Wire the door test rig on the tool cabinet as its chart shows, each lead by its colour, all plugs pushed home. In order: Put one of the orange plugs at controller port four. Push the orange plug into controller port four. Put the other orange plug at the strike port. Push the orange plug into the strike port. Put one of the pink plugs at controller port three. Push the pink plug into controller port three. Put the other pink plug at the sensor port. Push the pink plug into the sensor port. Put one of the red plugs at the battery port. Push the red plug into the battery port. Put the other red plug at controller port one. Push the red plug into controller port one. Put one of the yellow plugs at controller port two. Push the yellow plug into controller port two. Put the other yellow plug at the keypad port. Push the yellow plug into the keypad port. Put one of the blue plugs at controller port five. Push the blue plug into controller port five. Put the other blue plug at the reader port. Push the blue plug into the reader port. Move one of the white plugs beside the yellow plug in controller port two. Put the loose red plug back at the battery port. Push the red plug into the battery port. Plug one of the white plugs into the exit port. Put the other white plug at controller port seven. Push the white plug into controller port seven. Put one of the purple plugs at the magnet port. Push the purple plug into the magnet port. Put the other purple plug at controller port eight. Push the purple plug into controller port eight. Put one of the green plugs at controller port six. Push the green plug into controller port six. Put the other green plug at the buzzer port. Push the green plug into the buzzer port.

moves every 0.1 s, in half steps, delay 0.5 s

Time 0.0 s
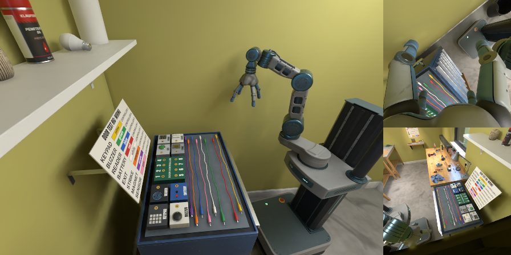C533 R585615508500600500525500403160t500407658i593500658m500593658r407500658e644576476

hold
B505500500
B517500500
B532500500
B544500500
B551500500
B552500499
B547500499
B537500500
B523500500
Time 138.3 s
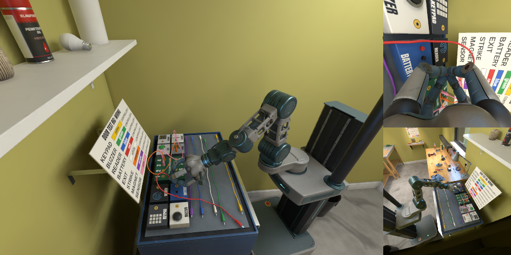C533 R479654381414551492458439567005t500488655i513500656m500512656r488500656e588578410

hold
hold
hold
R502504499
R504508501
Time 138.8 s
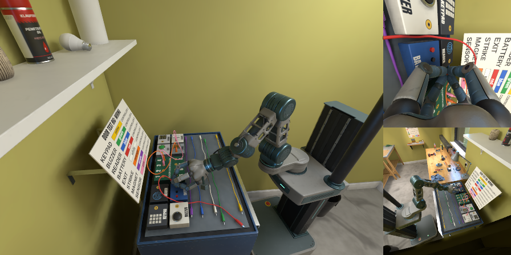C533 R481659381413549492459438567006t500488655i513500656m500512656r488500656e585579406

R506510500498498501500
R506510500
R504508501500500500500
R504506499
R502504499
hold
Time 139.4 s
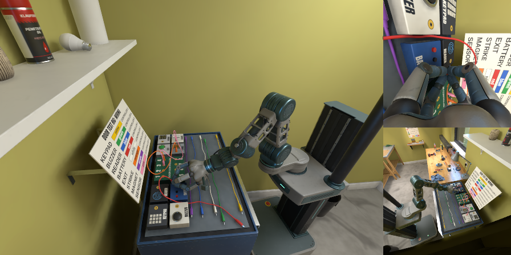C533 R481660381413549492459438567006t500488655i513500656m500512656r488500656e585579406

hold
Rt500496500i475500483m500474482r495500499
Rt500494500r493500500
Rt500492500r493500500
Rr493500500
Rt500500501
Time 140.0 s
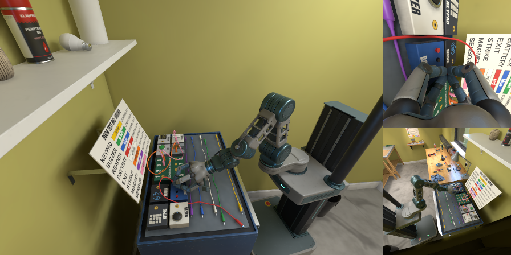C533 R482661381413548492459438567006t500488655i513500656m500512656r488500656e585579406

Rt500504500i480500488m500477485r499500500
hold
hold
hold
hold
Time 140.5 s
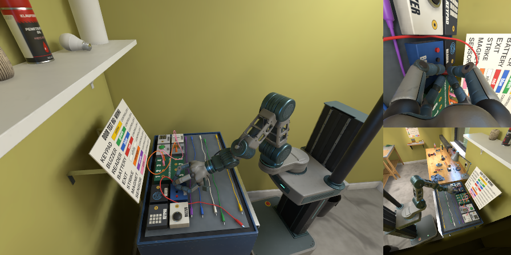C533 R482661381413548492459438567013t500480655i513500656m500512656r481500655e585579406

R504502501
R506500500501500496500
R511498501
R515496500501500496500
R517496501500500494500
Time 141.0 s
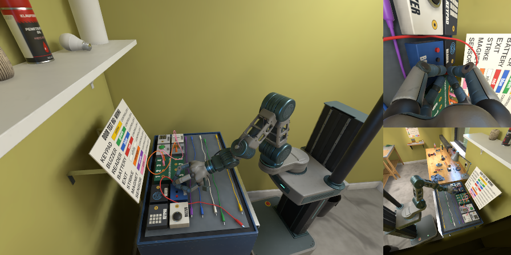C533 R482661381413548492459438567009t500484655i513500656m500512656r480500655e585579406

R516496500
R513498501499500496500
R510498499501500496500
R506500500
hold
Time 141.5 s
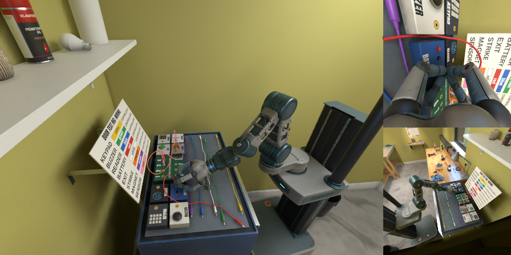C533 R485660381414551492458439567009t500484655i513500656m500512656r480500655e587578407

hold
hold
Rt500506502i485500491r507500500
hold
Rr507500500
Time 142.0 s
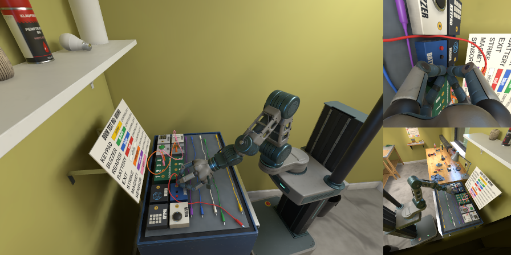C533 R487660382416553492456440567009t500484655i513500656m500512656r480500655e590577408

Rr507500500
Rr507500500
Ri487500493r506500500
hold
hold
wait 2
